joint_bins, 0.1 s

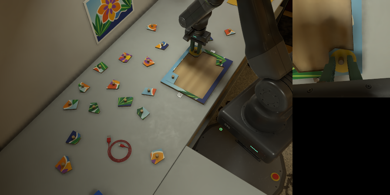R joints 93 48 98 0 35 -107, -33 -446 31, 0 0 -100, 24 -97 0, 24. Torso joints 467. Base. Camera 653 114 937, -30 -47 -83, -77 63 -8

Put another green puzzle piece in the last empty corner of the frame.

127 124 128 128 132 130 55 128 128 128 128
